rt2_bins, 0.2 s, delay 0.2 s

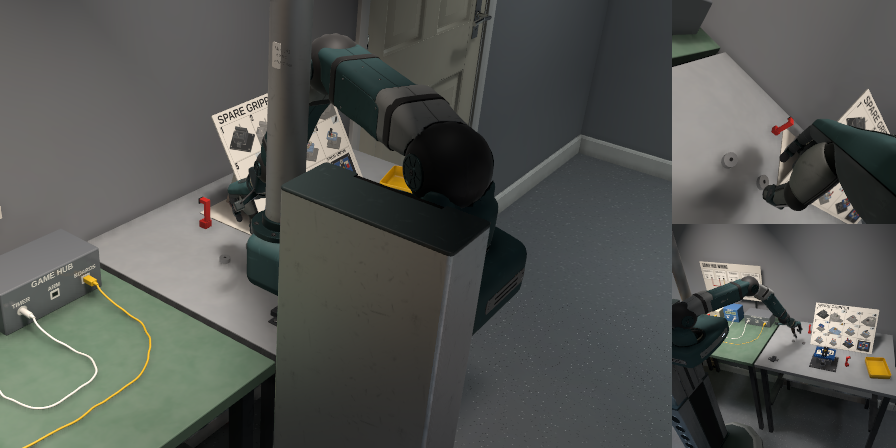R 377 622 93, 19 4 -98, 28 96 9, 24, tips 15 20 125, 15 74 126, 6 44 74. Base. Camera -867 -459 1017, 72 49 -49, 59 -81 6

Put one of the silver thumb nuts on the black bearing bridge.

0 115 136 117 120 116 150 192 128 128 128 128 128 128 128 128 128 128 128 128
